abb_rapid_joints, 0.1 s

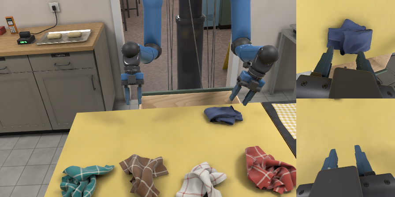R joints 17 5 115 8 -91 -15, 536 -322 921, 50 0 -87, 0 -100 0, 40. L joints 1 15 98 27 -110 4, 523 131 892, 2 -42 -91, -8 -91 42, 53. Torso joints 681. Base. Camera 1492 -210 1547, -84 -4 -54, -1 100 -7
T_ROB_R: MoveAbsJ [17.0,4.8,115.4,8.3,-91.2,-14.6], vmax, fine, tool0;
T_ROB_R: g_MoveTo 40.3;
T_ROB_L: MoveAbsJ [1.1,15.3,97.7,26.5,-110.0,4.2], vmax, fine, tool0;
T_ROB_L: g_MoveTo 52.5;
Set_torso [680.8];
Set_base [0.0,0.0,0.0];

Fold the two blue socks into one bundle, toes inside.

T_ROB_L: MoveAbsJ [-2.8,15.0,100.2,18.8,-110.4,5.2], vmax, fine, tool0;
T_ROB_L: g_MoveTo 57.5;
